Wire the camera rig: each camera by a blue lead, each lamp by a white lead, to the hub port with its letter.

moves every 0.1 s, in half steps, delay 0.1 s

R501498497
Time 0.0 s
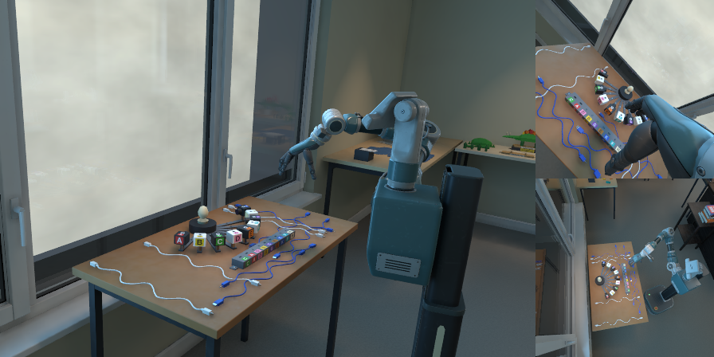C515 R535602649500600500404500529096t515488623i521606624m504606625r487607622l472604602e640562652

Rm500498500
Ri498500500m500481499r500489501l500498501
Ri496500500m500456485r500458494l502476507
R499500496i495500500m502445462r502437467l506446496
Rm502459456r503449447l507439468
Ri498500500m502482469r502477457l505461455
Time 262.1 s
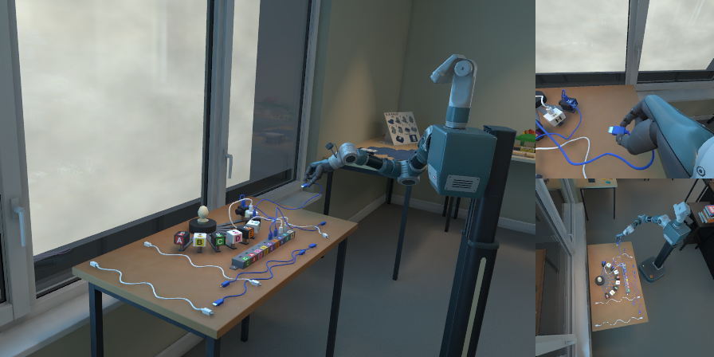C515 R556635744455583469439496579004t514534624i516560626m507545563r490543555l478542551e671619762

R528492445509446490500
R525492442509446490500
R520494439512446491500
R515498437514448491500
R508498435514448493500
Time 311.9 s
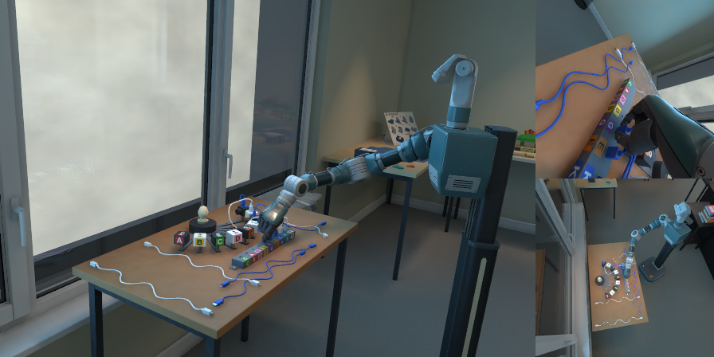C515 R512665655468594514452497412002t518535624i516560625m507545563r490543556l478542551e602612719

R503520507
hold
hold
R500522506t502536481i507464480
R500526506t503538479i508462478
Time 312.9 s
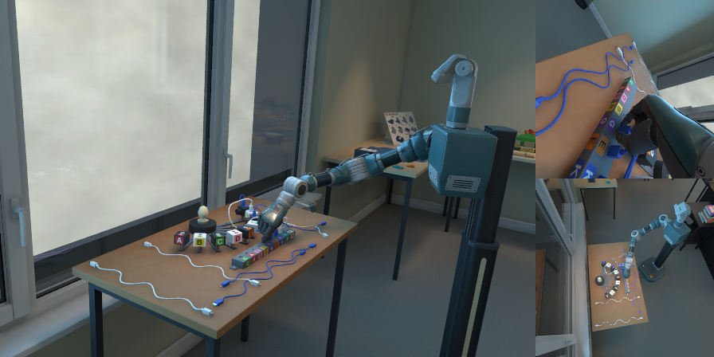C515 R511666656468594514452496412002t516536623i516561625m507545563r490543556l478542551e602612719

R507520506
R506520504
R504520500
R503520501
R501520502
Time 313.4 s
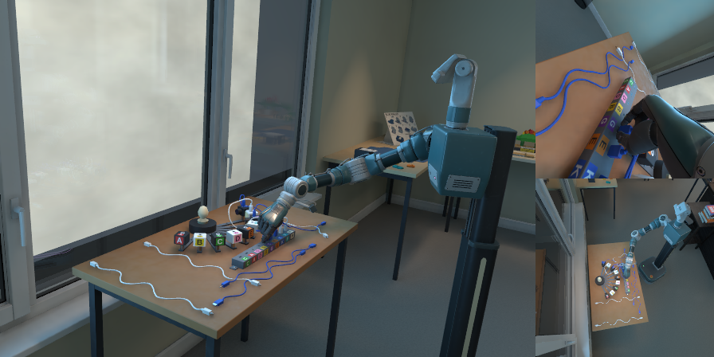C515 R512667656468594514452496412001t516537623i516562625m507545563r490543556l478542551e602612720

R500520504
R500520506
hold
R502520506
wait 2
R503510503t502520492i504477491
R502504499t500501500i500499500
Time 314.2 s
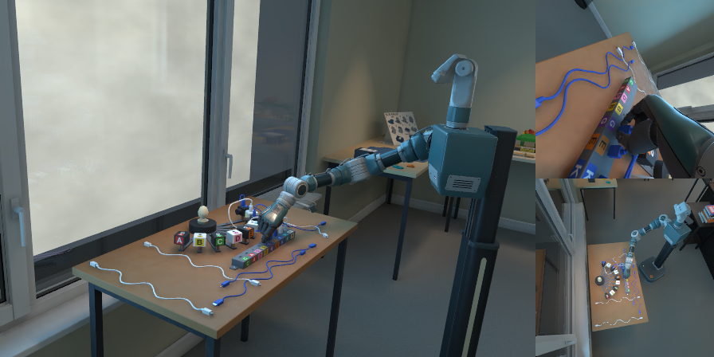C515 R512667656468594514452496412001t516537623i516562625m507545563r490543556l478542551e602612719

R502502499t500499500i500501500
R502500499t499499500i499502500
Rt500499500i500502500
R502498499t500497500i500502500
R502492499499500496500t499491500i500505499m500499504r500499504l500498503
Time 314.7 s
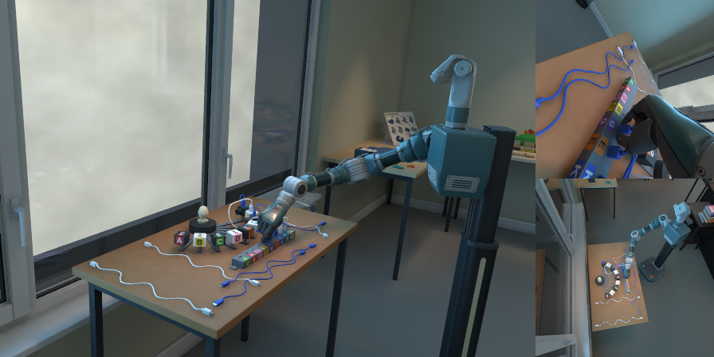C515 R511666656469594515452498412005t516535624i515565626m507545563r490543556l478542551e602612719

R502488499498500494500t499489500m500499506l500499503
R499484498497500493500t499489501i500502500m500500506r500498507l500499503
R499484498497500493500t499490501i499499500m499500506r500499504l501498504
R501482497497500493500i500498500m499500506
R502484499498500494500t498494501i500498500m500499504r500500502l501499503
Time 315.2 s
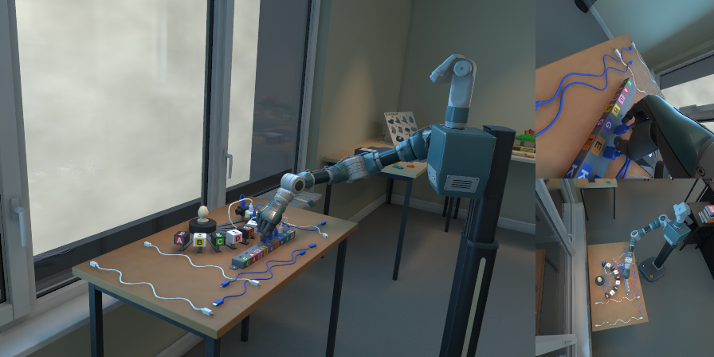C515 R511664656474596513452499412016t516526624i515569625m507544570r490541562l478540555e600610719

R500484500498500494500t498496501m500500502r500500502
R499484498497500493500m500500501r500500502l500500502
R499484498497500493500t498498500r500500502
R501486497497500493500t498500500l500500502
R501492497t499501500
